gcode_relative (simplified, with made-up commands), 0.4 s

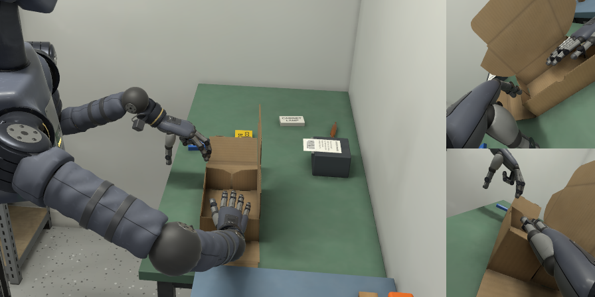R 499 12 811, -1 54 -84, 35 79 50, 29, tips 55 104 74, 27 143 96, 4 153 102, -18 145 97, -40 123 85. L 444 222 913, 20 -4 -98, -95 24 -20, 95, tips 15 9 124, 23 -100 125, 6 -103 125, -10 -40 66, -22 -39 59. Base. Camera 240 -1197 1785, 18 84 -50, 98 -20 2

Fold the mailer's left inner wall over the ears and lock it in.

T1 G91 G1 X0.0 Y0.0 Z0.0 A0.0 B0.0 C0.0 S30.4
T1 M100 (little) -0.9 0.8 -0.6
T2 G91 G1 X4.0 Y86.9 Z-10.9 A-2.2 B-9.3 C0.1 S65.7
T2 M100 (thumb) 0.2 -9.3 0.3
T2 M100 (index) -0.1 6.8 0.2
T2 M100 (middle) 0.0 9.8 0.0
